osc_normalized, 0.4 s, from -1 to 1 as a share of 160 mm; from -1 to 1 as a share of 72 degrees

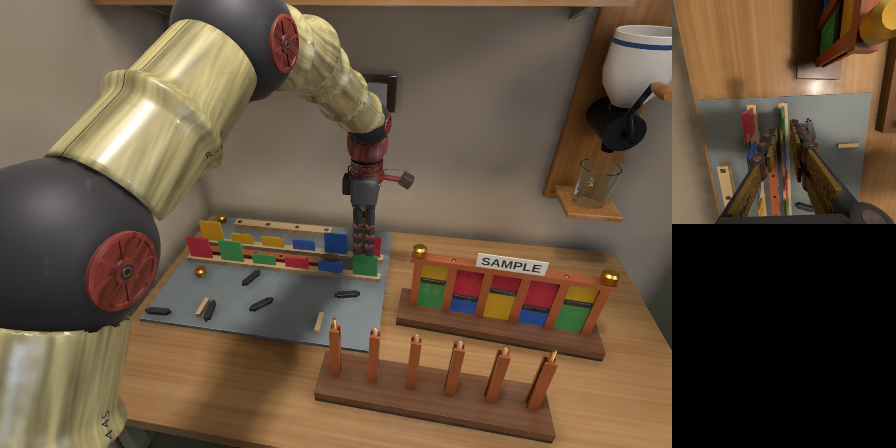R 700 210 933, -1 0 -100, -86 -50 1, 20. Base. Camera 119 -228 1490, 61 55 -57, 66 -75 -2

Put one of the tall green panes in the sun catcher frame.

[0.004, -0.007, -0.007, 0.000, 0.000, 0.000, 0.69, 0.000, 0.000, 0.000]
